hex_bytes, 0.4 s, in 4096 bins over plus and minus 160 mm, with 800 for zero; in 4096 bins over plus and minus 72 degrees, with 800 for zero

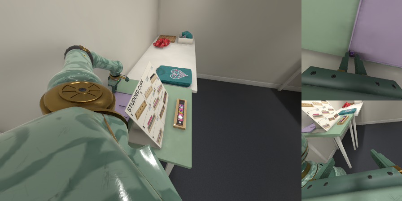R 287 499 -165, -4 42 91, 100 -3 6, 110. L -281 534 657, -27 96 7, -25 0 -97, 19. Base. Head 60 45. Camera 569, 0 70 71, 100 0 0

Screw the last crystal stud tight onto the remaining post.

8008008008008008000007EF7FB841800800800D48800800800800800
